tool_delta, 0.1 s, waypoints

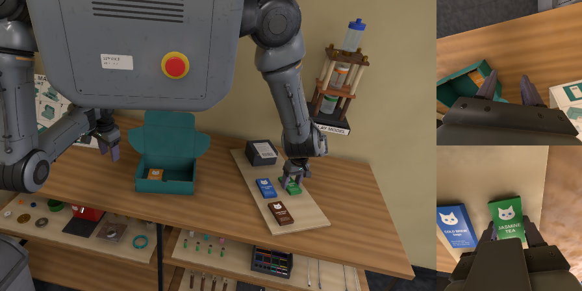R 398 808 918, 0 100 0, 94 0 35, 58. L -335 673 853, 0 100 9, -83 -5 55, 50. Base. Camera 836, 6 57 82, 99 -10 0

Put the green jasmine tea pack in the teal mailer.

R500500500499499500497 L499500500 B500500500
